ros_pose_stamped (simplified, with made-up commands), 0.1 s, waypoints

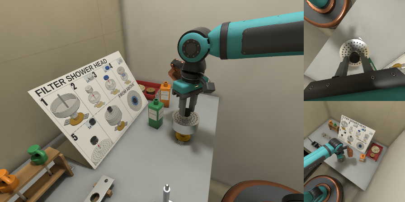R 527 -19 134, 0 0 -100, 49 87 0, 35. Camera 430 411 458, 41 -73 -56, -88 -48 -1
pose: {position: {x: 0.5273, y: -0.0192, z: 0.1337}, orientation: {x: -0.252, y: -0.968, z: -0.001, w: 0.003}}
gripper: {position: 0.0354}

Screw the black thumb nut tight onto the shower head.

pose: {position: {x: 0.5267, y: -0.0189, z: 0.1336}, orientation: {x: 0.024, y: -1.000, z: 0.001, w: -0.001}}
gripper: {position: 0.0364}
